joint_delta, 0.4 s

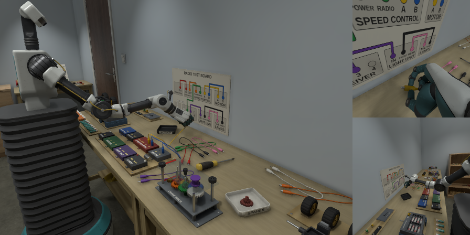R joints 41 19 58 3 -52 60, 679 -436 66, 42 27 -86, 55 -83 1, 0, tips 16 35 106, 23 55 108, 7 45 62, -10 43 56, -22 42 51. Torso joints 341. Base. Camera -102 -1487 533, 53 79 -31, 82 -57 -3

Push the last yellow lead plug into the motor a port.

R544545549600418215501t505512493i497491495m500499500r500500500l500500500 B500500500
